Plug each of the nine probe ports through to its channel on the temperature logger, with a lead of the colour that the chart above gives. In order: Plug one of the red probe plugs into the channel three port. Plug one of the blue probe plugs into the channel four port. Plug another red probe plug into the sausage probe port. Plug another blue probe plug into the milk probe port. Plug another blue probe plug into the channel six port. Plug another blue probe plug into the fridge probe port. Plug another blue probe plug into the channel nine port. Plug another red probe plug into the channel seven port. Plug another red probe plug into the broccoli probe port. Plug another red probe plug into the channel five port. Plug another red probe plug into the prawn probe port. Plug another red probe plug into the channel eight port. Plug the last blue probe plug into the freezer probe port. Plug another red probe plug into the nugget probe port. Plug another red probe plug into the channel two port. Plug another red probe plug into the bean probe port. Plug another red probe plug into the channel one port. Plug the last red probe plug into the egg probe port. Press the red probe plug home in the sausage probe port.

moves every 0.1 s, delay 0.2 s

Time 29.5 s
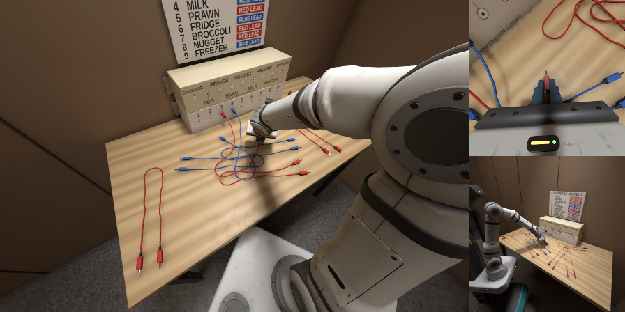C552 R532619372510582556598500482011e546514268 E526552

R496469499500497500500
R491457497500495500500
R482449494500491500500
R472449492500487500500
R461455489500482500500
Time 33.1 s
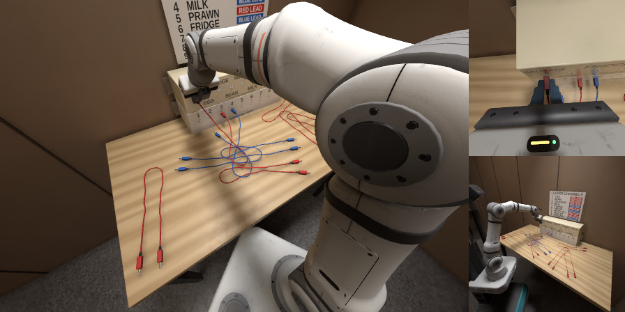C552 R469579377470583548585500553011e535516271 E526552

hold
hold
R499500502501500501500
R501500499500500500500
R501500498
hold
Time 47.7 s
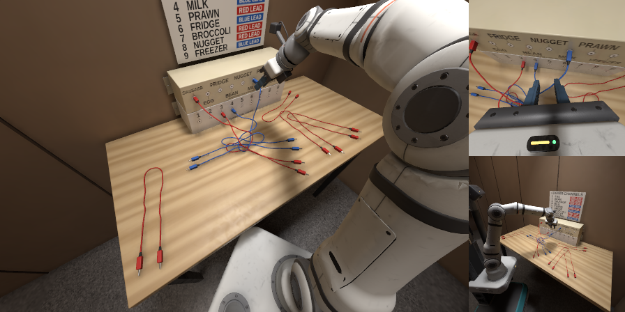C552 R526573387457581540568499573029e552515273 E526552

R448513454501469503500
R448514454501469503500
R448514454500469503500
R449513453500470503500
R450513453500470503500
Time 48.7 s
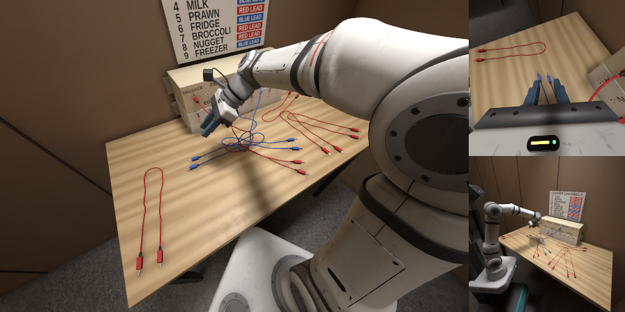C552 R477587340436575482473499596029e545514267 E526552

R485543487499492501500
R494534494499497501500
R498523497
R500511500
hold
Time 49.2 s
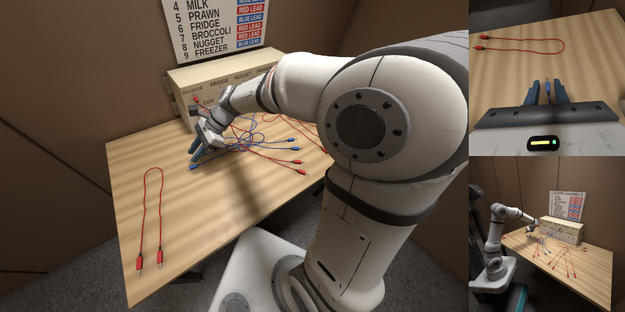C552 R467606331439573469455500589029e538517275 E526552

hold
hold
R498504499501499500500
R497509499501498500500
R497515499500498499500
R498519499
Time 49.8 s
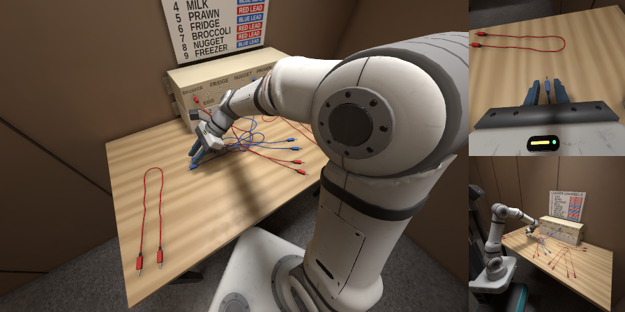C552 R467609331439573470455499589029e537518276 E526552

R498519499
R499516500
R500510500
R500507500
hold
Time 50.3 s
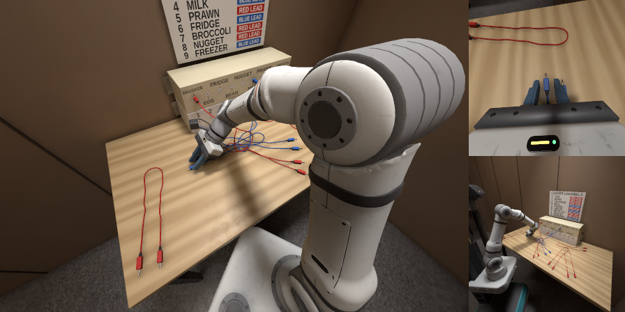C552 R466618331440574468453500588029e534520281 E526552

R500501500500500500471
hold
hold
hold
hold
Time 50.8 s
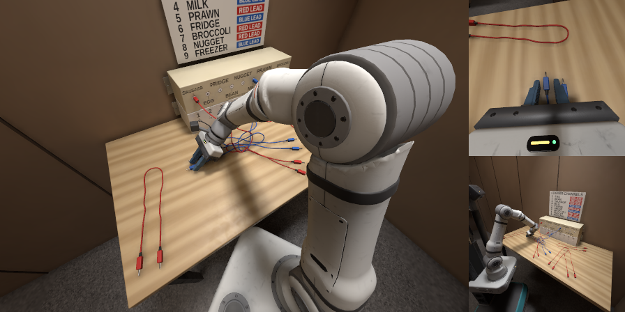C552 R466619331440574468453500589023e534520282 E526552

hold
R500498500
R500491500
R501482500500501500500
R502467501500503500500
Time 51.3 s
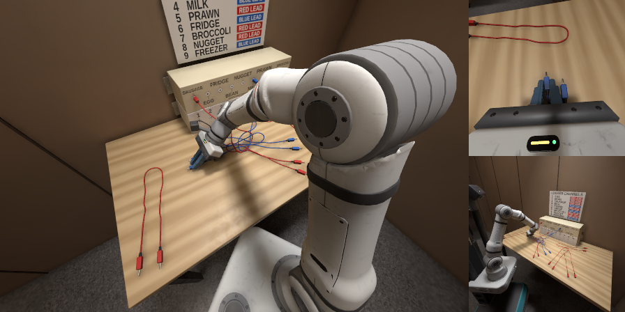C552 R466618331440574468453500589011e534520281 E526552

R504454503500505500500
R509444507500508500500
R516442511500512501500
R525446517500517501500
R533454523500521500500
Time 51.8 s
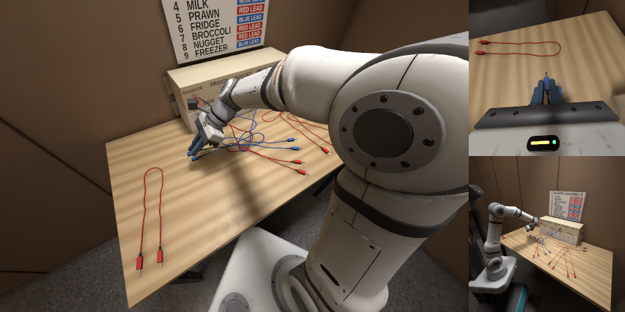C552 R469598333438574474462500593011e539516272 E526552

R541464529500524500500
R547473533500527500500
R552481535500529500500
R553486536500529500500
R554489537500529500500
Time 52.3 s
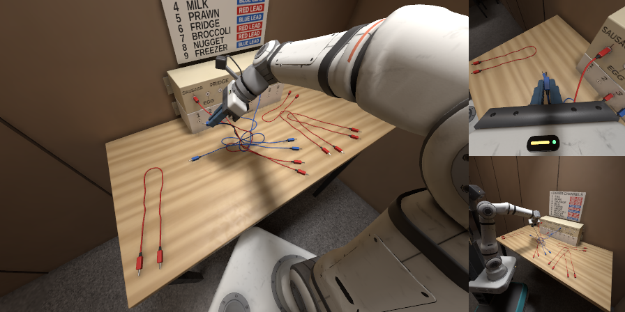C552 R488578346432573502502500600011e549512259 E526552

R555490537500529500500
R556490537500530499500
R557491537500529499500
R555493538500528499500
R553499541500527500500
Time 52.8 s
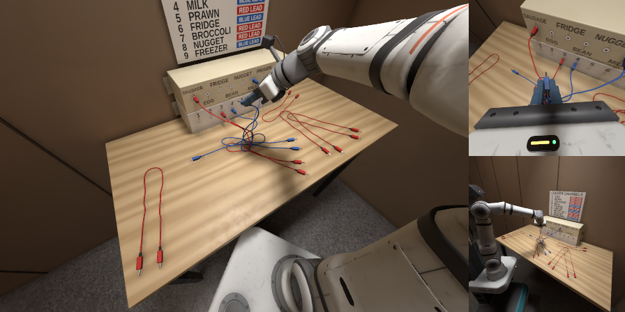C552 R516572365441573534551500586011e552511253 E526552

R541512545501524500500
R527527548501520499500
R510540548500514499500
R498547544500509500500
R490550540500505500500
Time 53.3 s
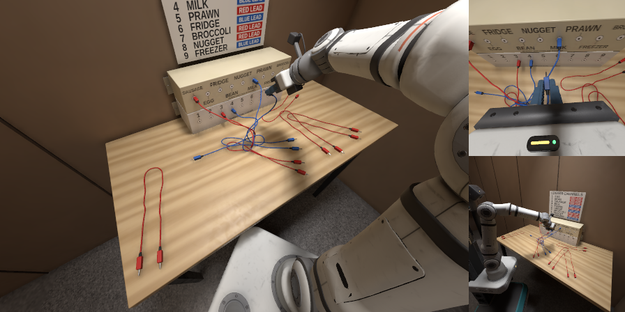C552 R537577386460573555581500559011e554513261 E526552

R487548535
R486543530501501499500
R487536523
R489525516
R493517510500500500500
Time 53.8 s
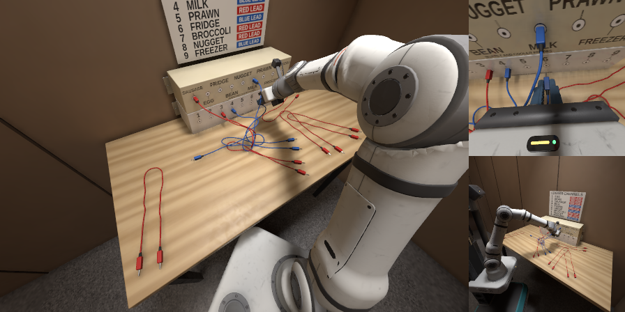C552 R532599404464573558585500553011e553519283 E526552

R497509505
hold
hold
hold
hold
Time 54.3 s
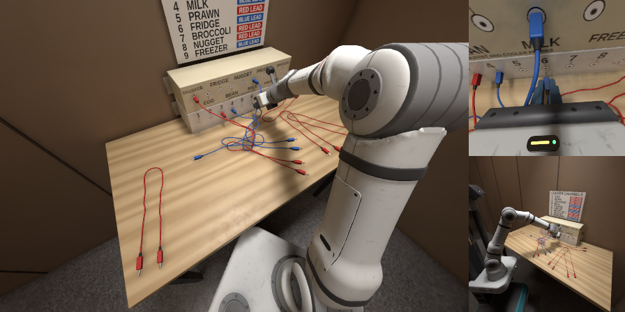C552 R530605408464573558585500553011e552522290 E526552

hold
R499500501
R498500503500501500500
R497501504
R497501505
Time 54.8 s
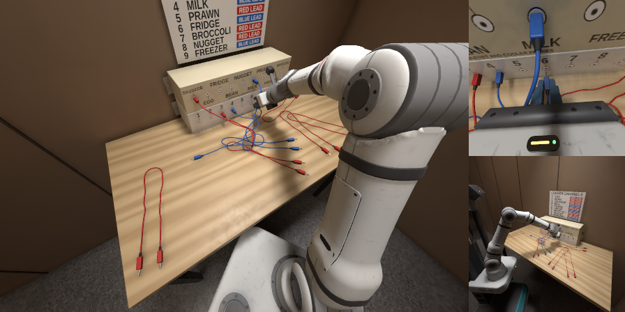C552 R529606408464573558585500553011e552522290 E526552

R497500505
R497499505499500500500
R496500505
R496500506500500500500
R495500507
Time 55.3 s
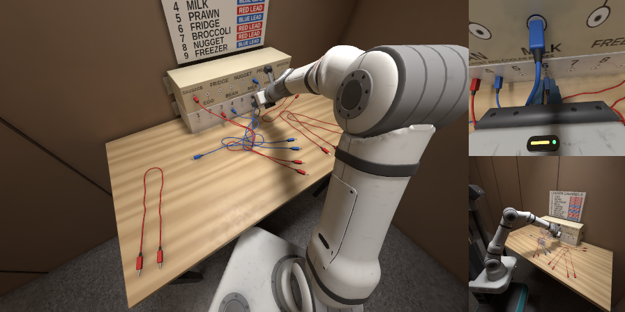C552 R528606411464573558585500552011e551523292 E526552

R495500507
R495500507501500501500
R494501508
R494500509
hold
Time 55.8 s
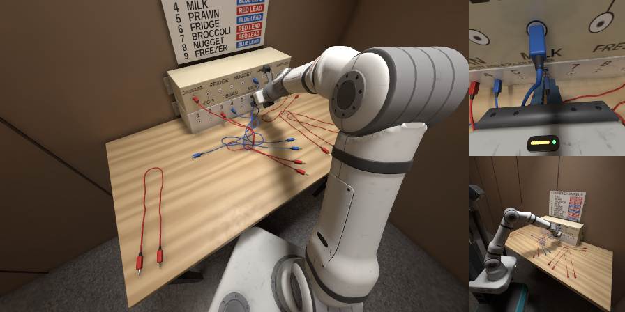C552 R527606413464573559585500552011e550524294 E526552

hold
R498500502499500500500
R500499499
R501499498
hold
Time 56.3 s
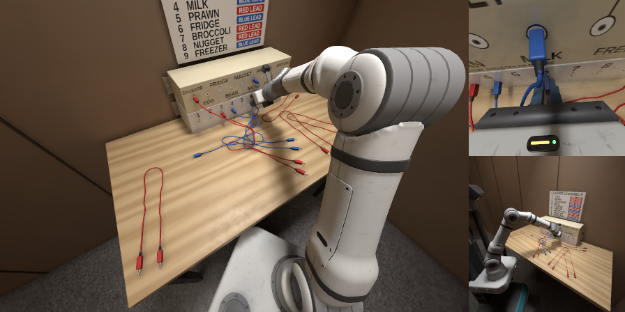C552 R526606413465573558585500552011e550525294 E526552

R501499498499499499500
hold
hold
R500500499499500500518
R501499499
R503494495
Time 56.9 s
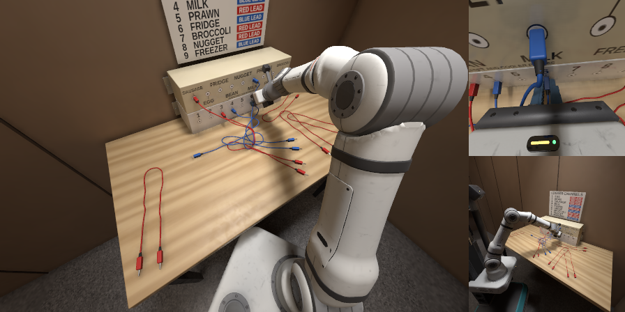C552 R527606413464573558585500553011e550525294 E526552

R506486489499499499500
R510473481499498499500
R514463474498497499500
R515455467498496499500
R513452463498494499500
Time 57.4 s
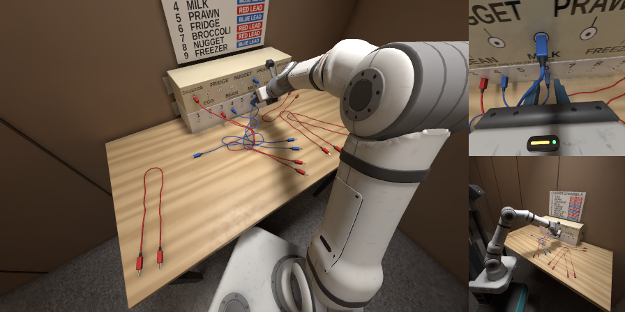C552 R530599408464574557584499554029e551522289 E526552

R508452459497491499500
R501455457496488498500
R485464455495481496500
R468476455494474493500
R453490459493470492500
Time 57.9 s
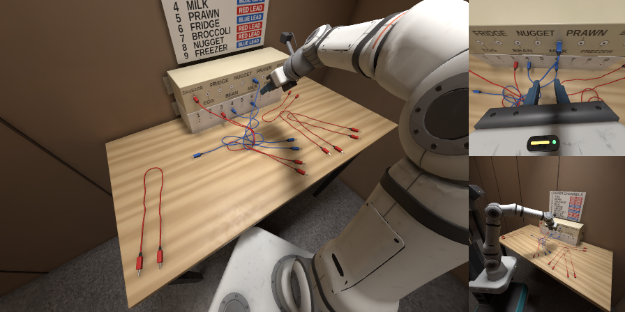C552 R533575388458577548575500566029e554515270 E526552

R446501463493469491500
R443507465494468491500
R443508466496468491500
R443508467497469491500
R444508468498469490500
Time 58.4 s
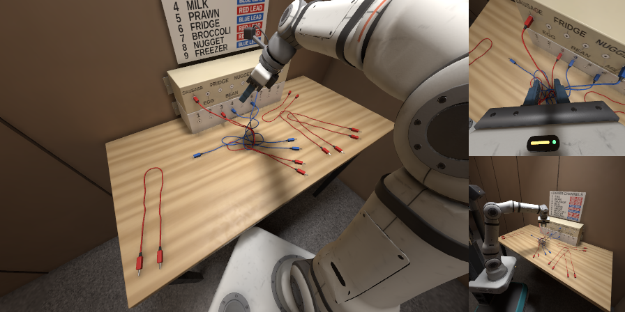C552 R509573368454587516533500594029e550514266 E526552

R444508468499470490500
R446511469500471491500
R451521471501474492500
R457533476501478493500
R468546482501484495500
